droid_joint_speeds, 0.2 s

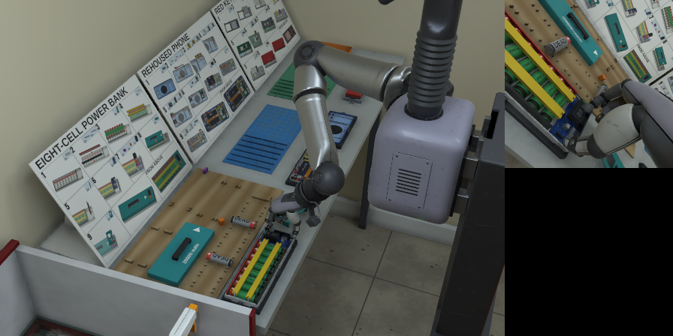R joints 94 20 50 138 31 86 -48, 318 1 52, 0 0 -100, 100 0 0, 25, tips 13 13 104, 12 65 106, 5 36 62, -8 34 55. Torso joints 827. Base. Camera -64 1010 1065, 33 -72 -61, -92 -40 -1

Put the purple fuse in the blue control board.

[0.20, 0.22, -0.01, 0.03, 0.06, -0.21, -0.17, 0.73, 0.000, 0.019, 0.000, 0.001, -0.025, -0.005, 0.000, 0.000, 0.000, 0.000, 0.000, 0.000, 0.001, 0.000, 0.000, 0.00]
